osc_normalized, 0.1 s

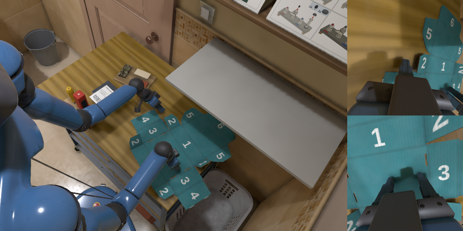R 520 -13 18, 28 2 -96, 7 -100 0, 66. L 611 273 32, 47 -33 -82, 7 -91 41, 0. Base. Camera 212 -401 1241, 31 43 -85, 87 -49 7

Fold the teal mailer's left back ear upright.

[0.000, 0.000, 0.000, 0.000, 0.000, 0.000, -0.41, 0.000, 0.000, 0.000, 0.000, 0.000, 0.000, 0.99, 0.000, 0.000, 0.000]
